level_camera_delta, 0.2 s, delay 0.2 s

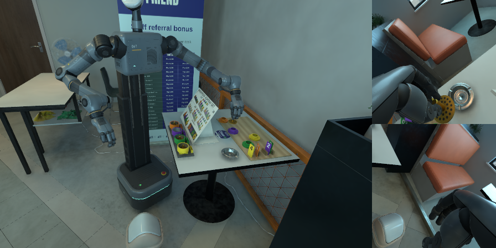R -375 570 819, -2 100 -1, 71 1 -71, 34, tips 17 22 123, 26 72 125, 6 72 124, -13 40 67. L 322 508 1059, 0 100 0, -21 0 98, 4, tips 16 -38 123, 25 -61 125, 6 -55 124, -13 -42 57. Base. Camera 1484, 2 48 88, 100 -5 0

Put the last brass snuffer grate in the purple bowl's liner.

R500500500500500500501t500500500i500500500r500500500 L421472447500502500496t502487496i499509497m500503499r500500500 B500500500
